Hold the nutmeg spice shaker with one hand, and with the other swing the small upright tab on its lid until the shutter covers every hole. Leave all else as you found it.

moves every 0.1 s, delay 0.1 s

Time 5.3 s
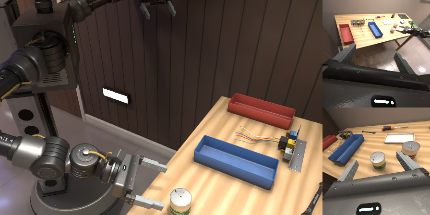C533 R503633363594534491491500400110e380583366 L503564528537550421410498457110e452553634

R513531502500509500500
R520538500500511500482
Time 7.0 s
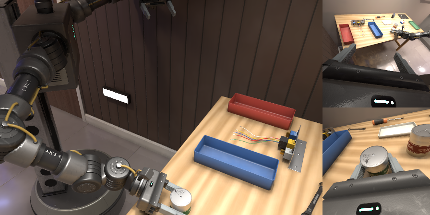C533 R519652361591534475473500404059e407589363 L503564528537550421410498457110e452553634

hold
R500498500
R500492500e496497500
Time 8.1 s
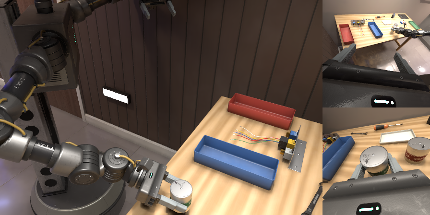C533 R519643361591534475473500404059e402586362 L503564528537550421410498457110e452553634

R499499520500494500500 L499505500502503500492
R498499537500489500500 L499511500504505499500
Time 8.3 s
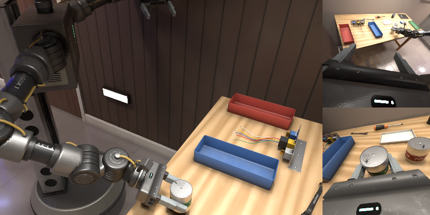C533 R519643363591534477476500403059e403586362 L503564528536550421409499458110e452553634

R497500551500485500500e499500500 L499516500506507499484
R497500561500482500500 L498520499508509499500
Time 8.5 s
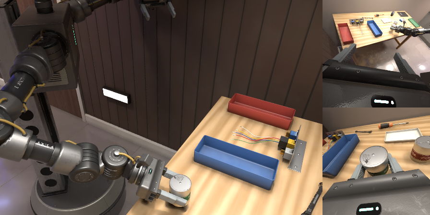C533 R518643370593534484483500401059e403586362 L503567527533553422408501461096e453553633

R496499564500481500500e511492499 L498522499510510499493
R495500565500480500500e521486499 L498523498510510499500
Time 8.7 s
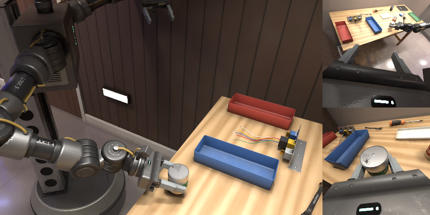C533 R518643383594534496495500400059e404585362 L502571527529557423406503467088e454553631

R495501566500479500500e524488500 L498524499510511499492
R495500565500480500500e523494501 L498523499510511499500
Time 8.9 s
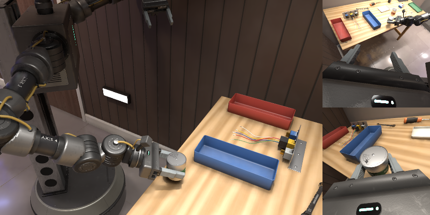C533 R517643396593534509509500400059e409582362 L502576527524562425403506474081e455552629

R495500565500480500500e525498502 L498524500510511499492
R494500565501480500500e526501503 L498524499510511499500
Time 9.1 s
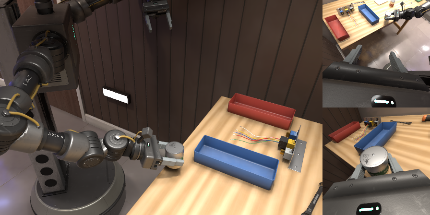C533 R516643408592535521522499403059e414581362 L502580527519567428402508482073e456551627

R494500566501480500500 L498524499510511500492
R493500565500480500500 L499524499510510500500
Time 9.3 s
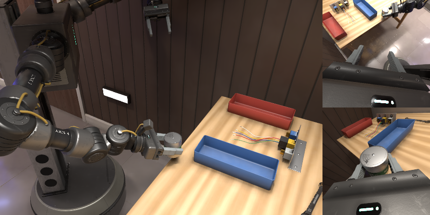C533 R515643421588534533536500407059e419582363 L501585527513571431401510491065e457550624

R493500564500480500500 L499523500510510499493
R493499565500480500500 L498523500510511499500
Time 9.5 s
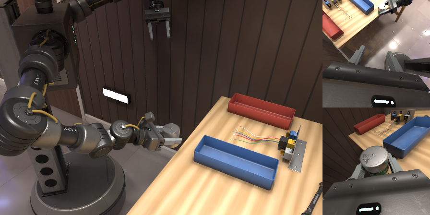C533 R514643434583534545548500412059e425583364 L501590526509576436401510498057e459549620

R492500565500480500500 L498523500510511499492
R492500564500480500500 L499524500511511499500
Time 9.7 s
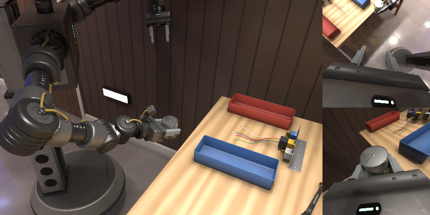C533 R513643447576534556559500419059e432584366 L501594526505580440401511507050e460548616

R492500564500480500500 L499524500511511499492
R492500564500480500500 L499523501510511499500
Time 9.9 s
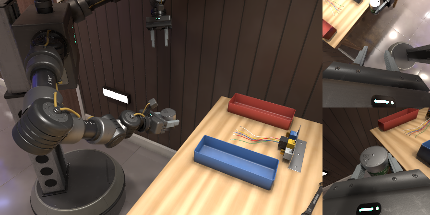C533 R511643460567534565570500428059e440586369 L501599526501584446402511515042e461546612

R491500563500480500500e545506523 L499523501510510499492
R491500562500480500500e546504526 L499523501510510499500
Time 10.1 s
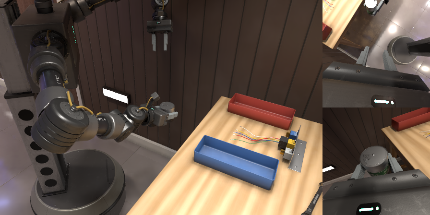C533 R510643473558534574579500438059e449588373 L500604526498588452403510523034e462545607

R492499562500480500500e547502530 L499523500510511499492
R491500562500480501500e547503535 L499523500510511499500
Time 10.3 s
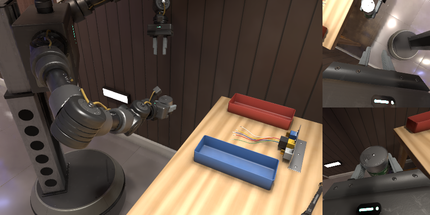C533 R508643485547534581587500450059e459588379 L500609527495591458405509531026e463545602

R491500561500480500500e546501538 L499523500510511499493
R490500562500480500500 L499523501510511498500
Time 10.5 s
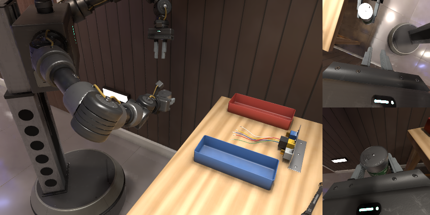C533 R507643497536534587593500462059e468589386 L500613526493593465408507538018e464544597

R490499562500481500500 L499522500510510499496
R491499559500481500500 L499520498509510499500
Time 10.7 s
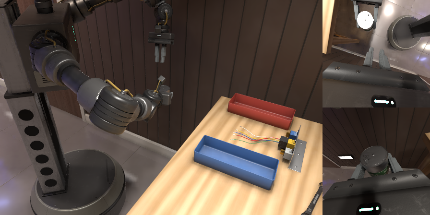C533 R505644510523534591597500475059e476589395 L500618526492596472411506546013e464544592

R491499555500482500500 L498518494508509499500
R493499542500486500500e526498540 L498514492507507499500
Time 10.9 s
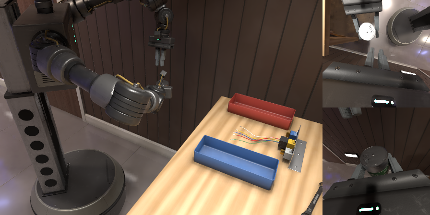C533 R503644521511534593599500488059e483590405 L500622526490597478415503552013e465544586

R495500528499491500500 L498510491505505499500
R498499513 L498506492503503499500
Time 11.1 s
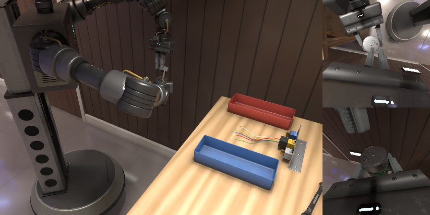C533 R502643528504534594600500496059e486589409 L500624525490598482417501555013e465545583

R499499504500499500500 L498504494502502500500
L499502497501501500500
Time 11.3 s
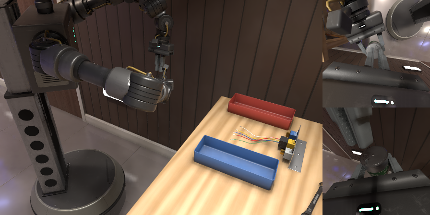C533 R502643531501535594600500499059e488589412 L499626523490598485418501557013e465545579

R500500500
hold
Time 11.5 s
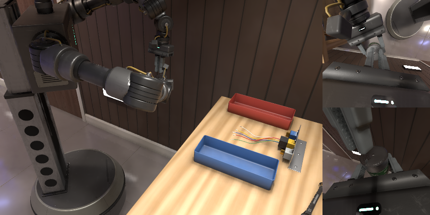C533 R502643531501534594600500499059e488589412 L499626522490598486419500558013e465545579

hold
hold
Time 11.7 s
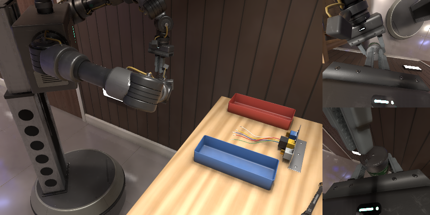C533 R502643531501534594600500499059e488589412 L499626522490598486419500558013e465545579

R500500500500500500492 L499507499
L499513498
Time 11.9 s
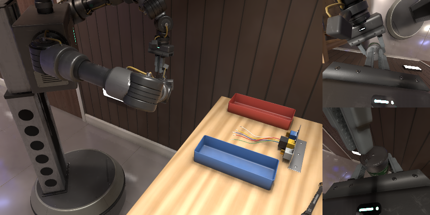C533 R502643531501534594600500499059e488589412 L499626522490598486419500558013e465546579

R500500500 L499516499
L500514500
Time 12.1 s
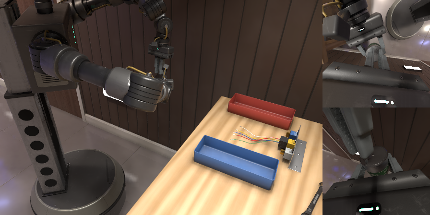C533 R502643531501534594600500499059e488589412 L499629522490598486419500558013e465548579

L499510500
L500506500
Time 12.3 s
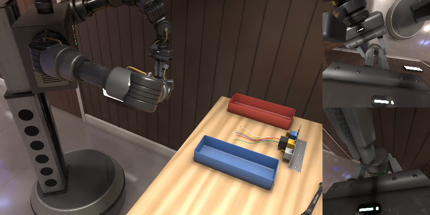C533 R502644531501534594600500499058e488589412 L499632522490598486419500558013e466549579

hold
L500501500
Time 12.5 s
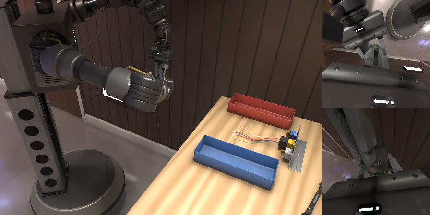C533 R502643531501534594600500499058e488589412 L499633522490598486419500558013e466550579

hold
L499500500500500500487
hold
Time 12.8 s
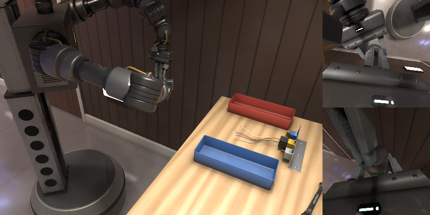C533 R502643531501534594600500499058e488589412 L499633522490598486419500558013e466550579

hold
hold
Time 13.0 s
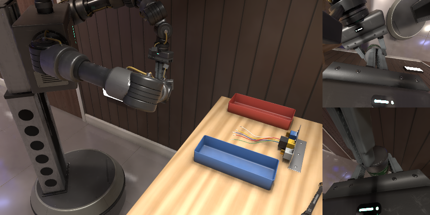C533 R502643531501534594600500499058e488589412 L499633522490598486419500558000e466550579

L500500500500497500500
L501499499500492500500
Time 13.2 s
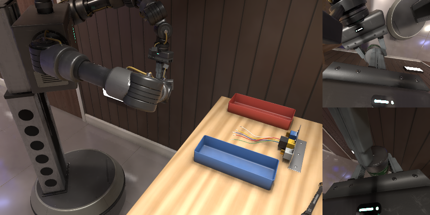C533 R502643531501534594600500499058e488589412 L499633522490598486418500558000e466550579

L502499499500487500500
L503500499500482500500
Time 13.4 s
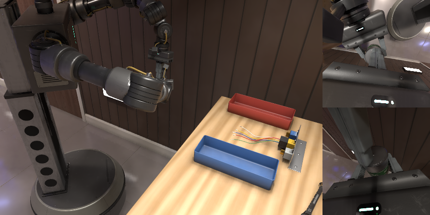C533 R502643531501534594600500499058e488589412 L499633522491598485415500552000e466550580

L504500499500480500500
L504500499500479500500
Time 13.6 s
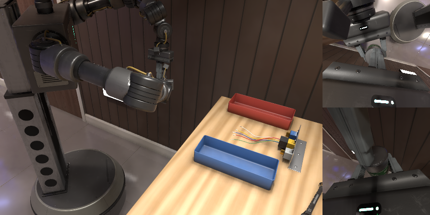C533 R502643531501534594600500499058e488589412 L500633521493598484409500541000e467551581

L504500499500478500500
L504500499500478500500
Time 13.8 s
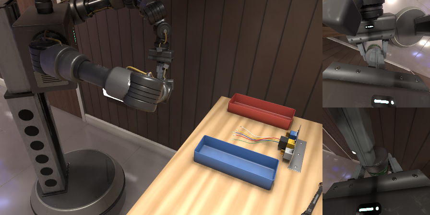C533 R502643531501534594600500499058e488589412 L501633521495598483404500527000e467553582

L504499500500479500500
L504499500500479500500
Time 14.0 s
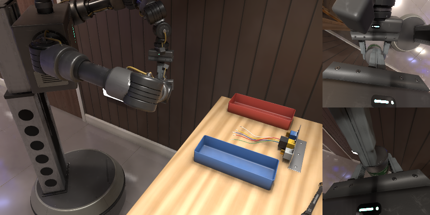C533 R502644531501535594600500499058e488589412 L501633521497598483401500516000e467553582

L504500500500479500500
L504500500500479500500
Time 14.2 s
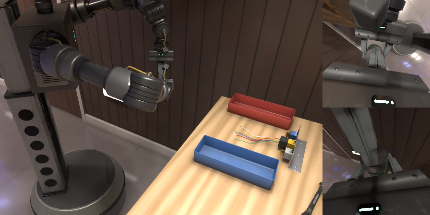C533 R502643531501534594600500499058e488589412 L502633521500599483400500498000e468554583

L504500501500479499500e499496503
L504499501500479499500e499496503
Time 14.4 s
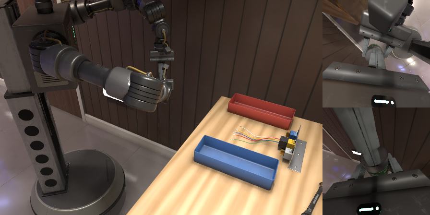C533 R502643531501534594600500499058e488589412 L503633521502599483401500487000e468555583

L503499502500479500500e500499501
L503500502499478500500
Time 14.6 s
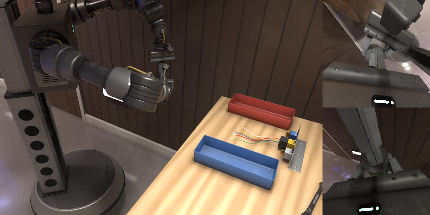C533 R502643531501534594600500499058e488589412 L504633521505599484404500473000e468554584

L504500502500479500500
L504500502500479500500e499496498
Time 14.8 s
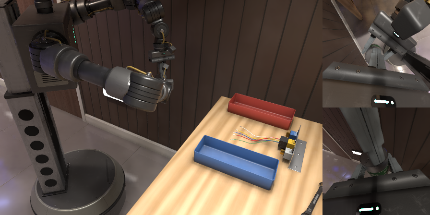C533 R502644531501535594600500499058e488589412 L504633521508598484410500455000e468555584

L503499502500479500500e498492497
L503499502500479499500
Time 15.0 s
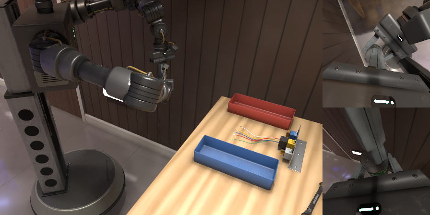C533 R502644531501534594600500499058e488589412 L505633522509599486418500443000e468553583

L502499503500480500500
L502500503500483500500e500500498
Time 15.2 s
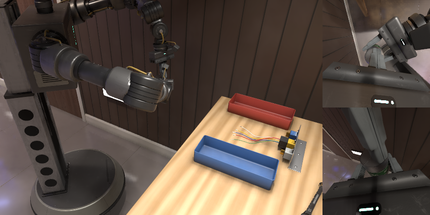C533 R502643531501534594600500499058e488589412 L506633522512598487427500432000e468553583

L502500502500488500512
Le499496498
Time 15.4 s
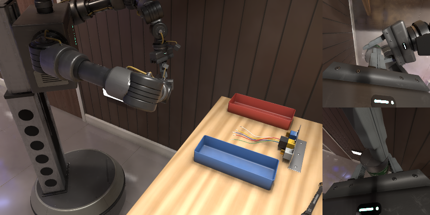C533 R502643531501534594600500499058e488589412 L506633523513598488435500424000e467553583

hold
hold
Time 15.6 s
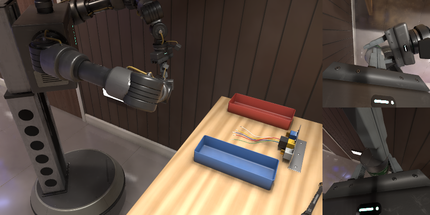C533 R502643531501534594600500499058e488589412 L506633523513599489437500422012e467552582

hold
hold
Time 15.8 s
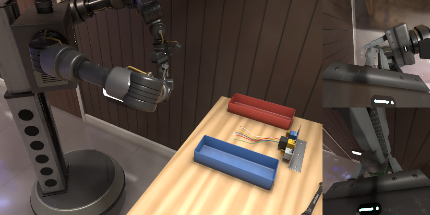C533 R502644531501534594600500499058e488589412 L506633523513598489437500422012e467552582

L500497500
L499491500
L498484504
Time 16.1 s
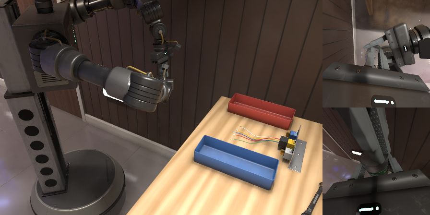C533 R502644531501534594600500499058e488589412 L506633523513598489437500422012e467552582

L496479510
L496481511e493482511
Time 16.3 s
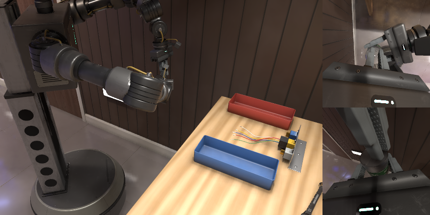C533 R502643531501534594600500499058e488589412 L506629524513598489437500422012e466549584

L498489507
L499497502
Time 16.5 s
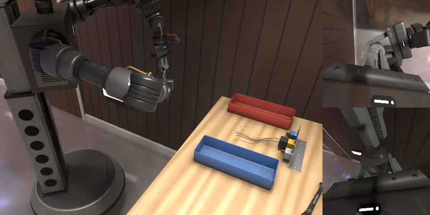C533 R502644532501534594600500499058e488589412 L505625526514598489437500422012e465546586

hold
L500500500
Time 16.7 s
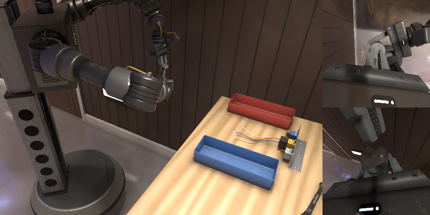C533 R502643531501534594600500499058e488589412 L505625526513598489437500422012e465546586

R500500499500500500507 L499499503500500500515
R500500494500502500500 L494494516
